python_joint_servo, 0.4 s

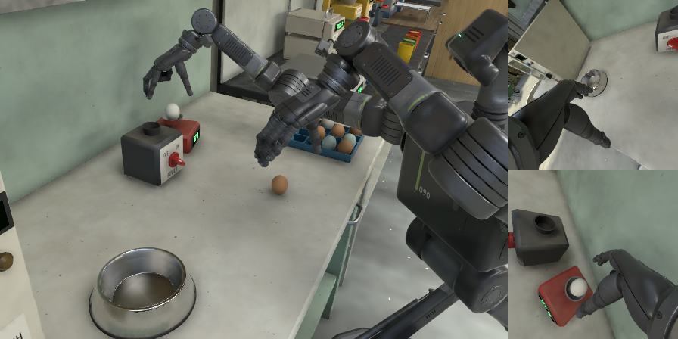R joints 89 57 -25 48 56 -92 -23, 560 -612 162, 0 0 -100, 100 0 0, 96, tips 15 -12 123, 23 106 124, 6 106 125, -10 40 66, -22 39 60. L joints 128 6 -79 94 -96 100 -93, 432 -76 242, 0 0 -100, -100 0 0, 96, tips 15 12 123, 21 -106 124, 4 -106 125, -13 -107 122, -28 -104 102. Torso joints 211. Camera 759 549 613, -33 -79 -51, -94 34 8
right.servo_j([1.559, 0.986, -0.436, 0.836, 0.983, -1.602, -0.394])
right.gripper.move(0.096)
right.move_thumb(0.015, -0.012, 0.123)
right.move_index(0.023, 0.106, 0.124)
right.move_middle(0.006, 0.106, 0.125)
right.move_ring(-0.010, 0.040, 0.066)
right.move_little(-0.022, 0.039, 0.060)
left.servo_j([2.226, 0.107, -1.382, 1.643, -1.677, 1.753, -1.625])
left.gripper.move(0.096)
left.move_thumb(0.015, 0.012, 0.123)
left.move_index(0.021, -0.106, 0.124)
left.move_middle(0.004, -0.106, 0.125)
left.move_ring(-0.013, -0.107, 0.122)
left.move_little(-0.028, -0.104, 0.102)
torso.move(0.211)

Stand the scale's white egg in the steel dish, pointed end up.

right.servo_j([1.490, 1.006, -0.414, 0.884, 1.006, -1.584, -0.377])
right.move_thumb(0.015, -0.009, 0.124)
right.move_index(0.023, 0.100, 0.125)
right.move_middle(0.006, 0.103, 0.125)
right.move_ring(-0.010, 0.041, 0.067)
right.move_little(-0.021, 0.039, 0.060)
left.servo_j([2.218, 0.106, -1.387, 1.646, -1.681, 1.749, -1.622])
torso.move(0.212)
